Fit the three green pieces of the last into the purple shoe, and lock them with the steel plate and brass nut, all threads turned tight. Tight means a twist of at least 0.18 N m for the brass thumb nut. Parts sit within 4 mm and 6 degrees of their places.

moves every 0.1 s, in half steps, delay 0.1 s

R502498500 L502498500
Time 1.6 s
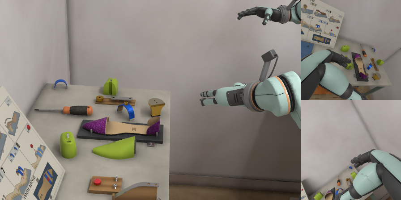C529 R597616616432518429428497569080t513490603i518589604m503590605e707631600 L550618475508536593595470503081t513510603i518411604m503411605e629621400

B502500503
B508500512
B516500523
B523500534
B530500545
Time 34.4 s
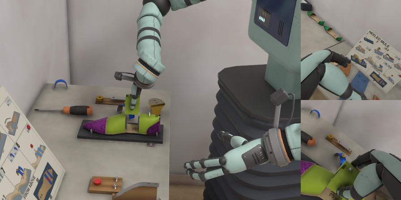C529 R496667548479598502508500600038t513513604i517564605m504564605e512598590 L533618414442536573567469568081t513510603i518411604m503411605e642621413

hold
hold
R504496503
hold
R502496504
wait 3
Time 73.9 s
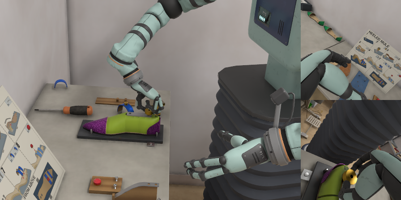C529 R509675547500600501583500445012t514522591i514556592m505536555e526605611 L533617414442536573567469568081t513510603i518411604m503411605e642621413

R499498503500604500500e562504563
R499498503500604500500m500501499
R499498503498604501500
R501498502498604501500e566518536
R503498501498602501500
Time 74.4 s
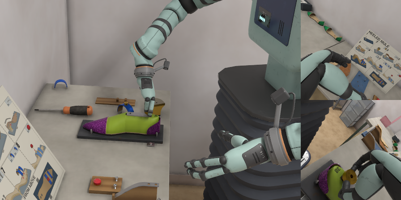C529 R508676547501600501499501400012t515522591i514556592m505537553e541605627 L533617414442536573567470568081t513510603i518411604m503411605e642621413

R503498501499602503500
R503498501501604502500e616600463
R501498502501606502500
R499498503501606502500
R499498503501602502500t500505498i501493497
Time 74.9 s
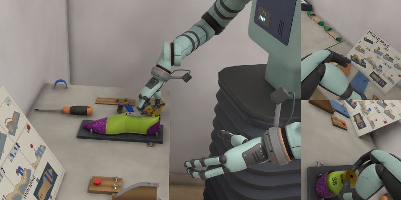C529 R508676547501600500416501446012t515522591i514556592m505537553e568626622 L533617414442536573567470568081t513510603i518411604m503411605e642621413

R500498504504582503500t500502499i500498499
R502498504503556501500t500499500i500501500
R501498502503528501500t500498500i500501500
R499498503t500497500i500502500
Ri500502500
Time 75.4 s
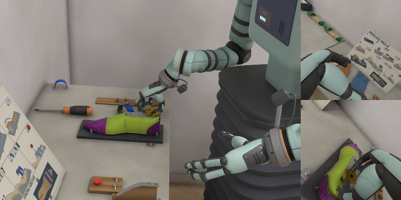C529 R509675547500600500400500507014t515520591i514557592m505537553e584640599 L533618413442536573567469568081t513510603i518411604m503411605e642621413

Rt499495500i499506499m500500501
Rt499497500i499504499m500499505
Rt499499500m500500505
Rm500500505
Rm500500505
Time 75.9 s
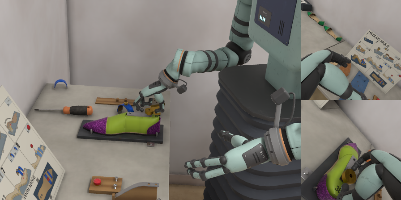C529 R509676548500600500400500507020t514516591i514562592m505536557e584640598 L533617414442536573567470568081t513510603i518411604m503411605e642621413

R499498503500492500500
R498498501500478500500m500500503
R498498501500454500500e461472572
R498498501497426499500
R498498501499408498500
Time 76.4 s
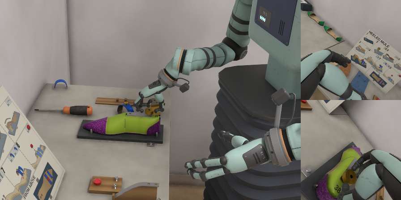C529 R508675547500600501401500488020t514517591i514562591m505537562e580637606 L533618414442536573567469568081t513510603i518411604m503411605e642621413

R500496500499402498500
R500498500499402498500
R500498500497404499500
R500496500497404499500
R498496501499404498500e401418499
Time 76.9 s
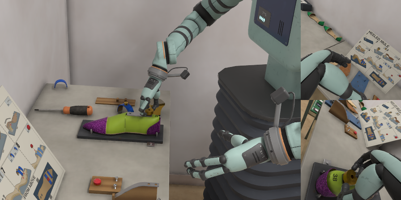C529 R509676547499600501449500414020t514517591i514562591m505537562e554613629 L533617414442536573567470568081t513510603i518411604m503411605e642621413

R496496502499406498500
R498494501499404498500
R500494500499404498500
R504496498499402498500
R504496498499402498500
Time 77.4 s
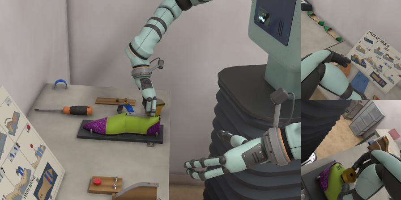C529 R508676547499600500536501407020t514517591i514562591m505537562e533602623 L533617414442536573567469568081t513510603i518411604m503411605e642621413

R504496498502402499500
R503496496502402499500
R502498499500402500500
R503498501500402500500
R503496501503402501500
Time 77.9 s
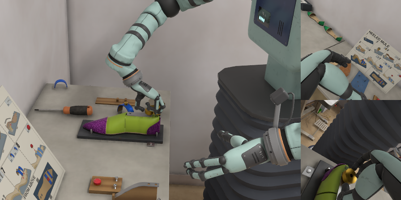C529 R509676547500600499596500474020t514517591i514562591m505537562e521603606 L533618414442536573567469568081t513510603i518411604m503411605e642621413

R503496501503412501500t501505500i501495500
R503496501500430500500
R503498501500454500500i501495500
hold
Rt499500499i500497499
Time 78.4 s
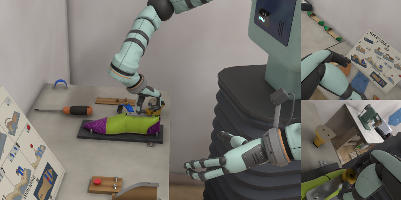C529 R509676547500600499590500544014t515521591i514559592m505537562e515602594 L533618414442536573567469568081t513510603i518411604m503411605e642621413

Rt499503498i501495498m500500498
R501498502500514500500t499506498i501492497m500500497
R501496502500540500500t500506498i501493497
R501496502500566500500t500507498i501492497m500500497
R500498500500588500500t501508498m500500497
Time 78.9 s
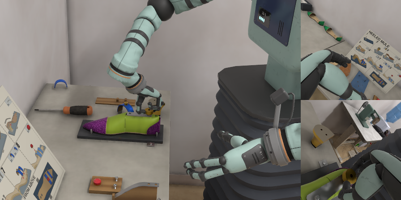C529 R509676547500600500595500532013t513521590i514556591m505537560e516602595 L533618414442536573567469568081t513510603i518411604m503411605e642621413

R501498502500600500500
R499496503500602500500m500500497
R499496503500602500500
R499498503498604501500
R499498503498604501500m500500498
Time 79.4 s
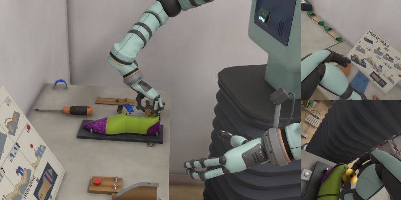C529 R508676547500600501583500444012t513521591i514556591m505537556e525603612 L533617414442536573567469568081t513510603i518411604m503411605e642621413

R499498503500602500500
R499498503498604501500
R500498504498604501500t503507497m500501499
R502498504498602501500e560518534
R503498501498600501500
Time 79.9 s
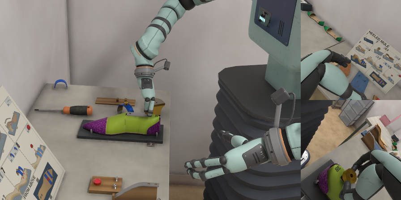C529 R508676547500600501498501400012t513522591i514556591m505537554e538602627 L533617414442536573567469568081t513510603i518411604m503411605e642621413

R502498499498602501500
R500496500499604503500
R501496502499606503500e617610439
R501496502501606502500
R499496503501606502500
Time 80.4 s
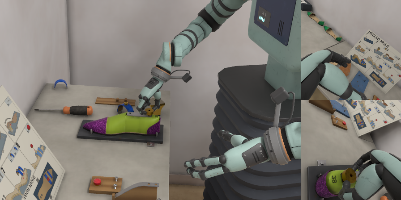C529 R508676547501600500416501446012t514522591i514556591m505538553e565624623 L533617414442536573567470568081t513510603i518411604m503411605e642621413

R498498501502606504500
R501498502504592503500t500504499i500496499
R501498502503568501500t499500500i500501500e539532397
R499498503503542501500t500499500
R499496503t500498500i500502500
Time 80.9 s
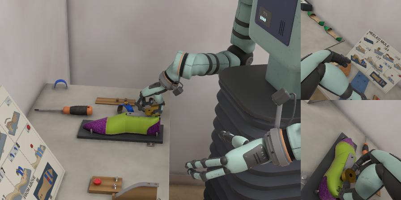C529 R509676547500600499404500529013t514521591i514556591m505538553e585642592 L533618413442536573567469568081t513510603i518411604m503411605e642621413

R499498503500504500500t501497500i500502500
Rt500497500i499503500
Rt500496500
Rt500498500
Ri500501500m500499504
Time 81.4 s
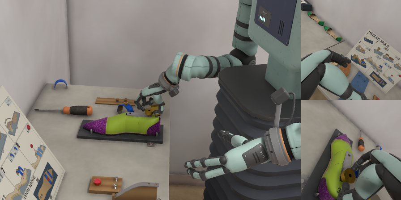C529 R509676548500600500407500537018t514517591i514560591m505538553e586643588 L533617414442536573567470568081t513510603i518411604m503411605e642621413

R500498500500490500500i500501500m500499506
R498498501500476500500i500501500m500499506
R496496502500452500500t500501500m500500505
R498496501500420500500m500500504e444458623
R498498501500400500500
